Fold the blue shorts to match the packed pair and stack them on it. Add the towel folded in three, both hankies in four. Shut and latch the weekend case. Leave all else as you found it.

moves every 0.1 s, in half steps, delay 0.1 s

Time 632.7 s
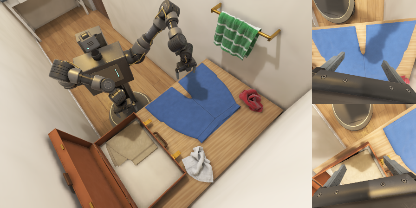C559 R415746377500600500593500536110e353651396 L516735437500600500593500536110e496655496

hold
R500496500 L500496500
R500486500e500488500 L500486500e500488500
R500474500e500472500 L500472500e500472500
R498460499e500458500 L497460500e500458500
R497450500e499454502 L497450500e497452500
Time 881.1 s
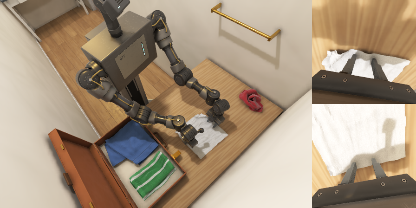C559 R513783333504600503559500419045e443732364 L554786365486598490559500419046e511728428

hold
L498506499500500500493
hold
hold
hold
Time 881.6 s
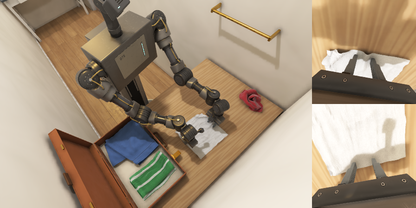C559 R513783333504600503559500419045e443732364 L554786365486599490559500419039e511728428

L500506500500500500493
hold
hold
hold
L500506500500500500494
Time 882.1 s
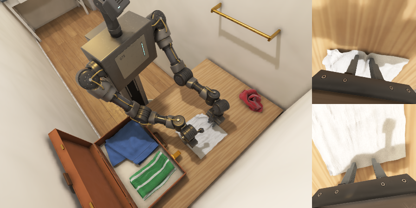C559 R513783333504600503559500419045e443732364 L554786365486599490559500419032e511728428

hold
hold
hold
L499504502499500502493
L499506502
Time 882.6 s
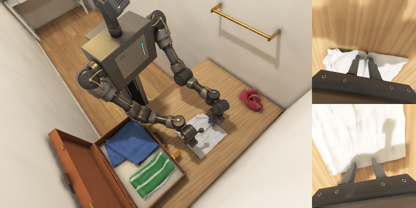C559 R513783333504600503559500419045e443732364 L554786365486599490559500420020e511728428

hold
hold
L500506500500500500493
hold
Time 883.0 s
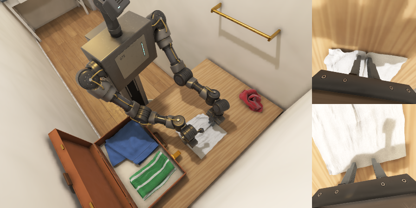C559 R513783333504600503559500419045e443732364 L554786365486598489559500419013e511728428

hold
hold
L500506500500500500495
hold
hold
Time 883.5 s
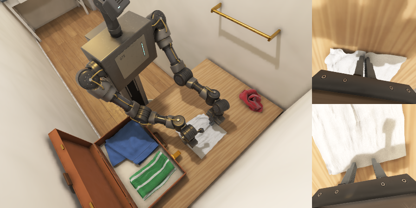C559 R513783333504600503559500419045e443732364 L554786365486598489559500420006e511728428

hold
L500506500502500501495
hold
hold
hold
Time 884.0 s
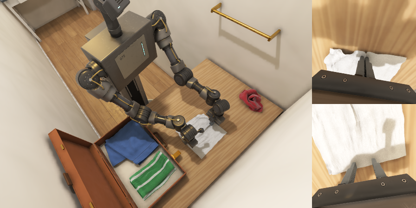C559 R513783333504600503559500419045e443732364 L554786365486598490559500420002e511727428

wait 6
R500504500
R502512501
R500520503
R502518501 L499506502
R502512501
